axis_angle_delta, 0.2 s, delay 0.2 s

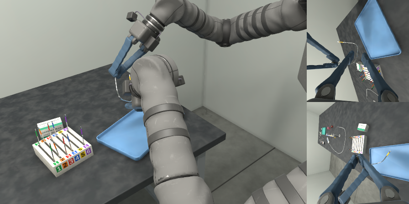R 604 -164 240, 64 34 -69, -26 -75 -61, 1. L 552 -117 179, 42 -66 -63, -10 66 -75, 26. Camera 358 544 585, 16 -84 -53, -99 -15 -6

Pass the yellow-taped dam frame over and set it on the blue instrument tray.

right position: 0.0 0.0 0.0; gripper: 0.0
left position: 1.0 -1.8 -1.5; rotation: -0.70 -0.71 0.06 0.5
